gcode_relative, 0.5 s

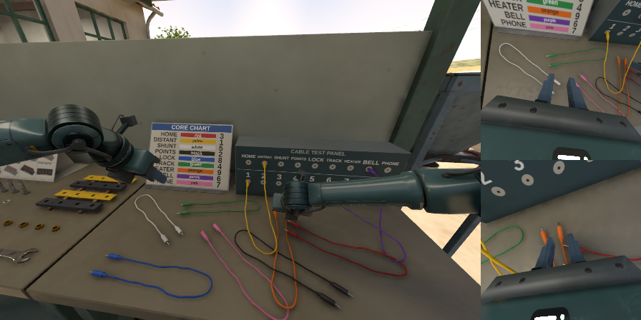R 589 -102 58, 64 -8 -77, -12 -99 1, 26. L 478 281 227, 60 -11 -79, -18 -98 1, 26. Base. Camera 121 11 466, 90 11 -43, 12 -99 0

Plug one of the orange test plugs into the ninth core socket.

T1 G91 G1 X23.2 Y-1.1 Z-29.4
